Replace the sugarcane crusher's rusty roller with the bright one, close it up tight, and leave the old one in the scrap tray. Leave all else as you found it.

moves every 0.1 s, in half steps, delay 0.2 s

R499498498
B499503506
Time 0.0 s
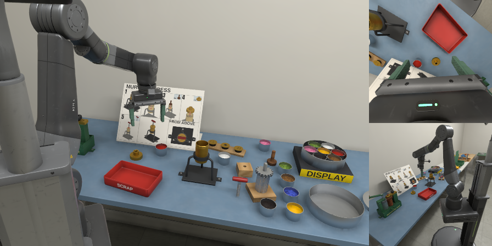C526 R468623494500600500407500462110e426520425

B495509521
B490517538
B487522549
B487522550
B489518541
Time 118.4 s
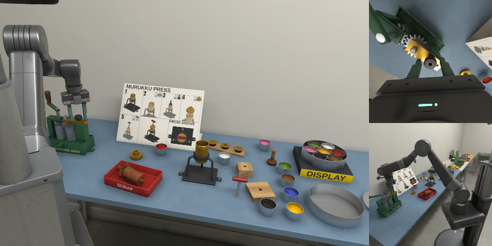C526 R384640535500600500585500553048e388541451

R502414483500500500517
R502412475
R503426469500500500507
R501442470
R502454475
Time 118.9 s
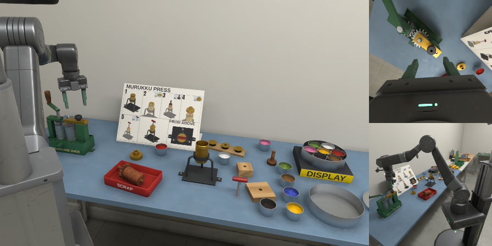C526 R384620530500600500585500553072e390534442

R503468482
R501480489500500500503
R501488492
R501492494
hold
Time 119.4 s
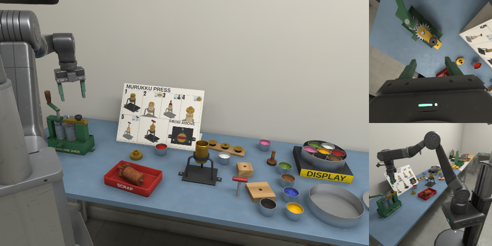C526 R385612527500600500585500553075e391530437

hold
hold
hold
hold
hold
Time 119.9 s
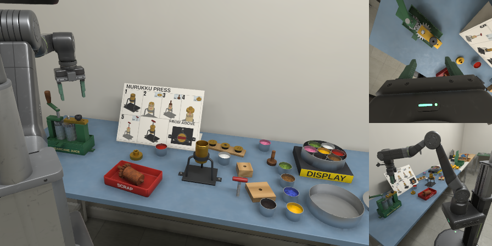C526 R385612526500600500585500553075e391530437

hold
hold
hold
hold
hold
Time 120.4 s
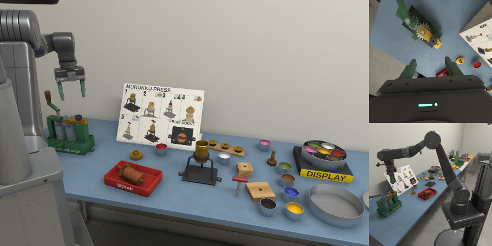C526 R385612526500600500585500553075e391530437

done
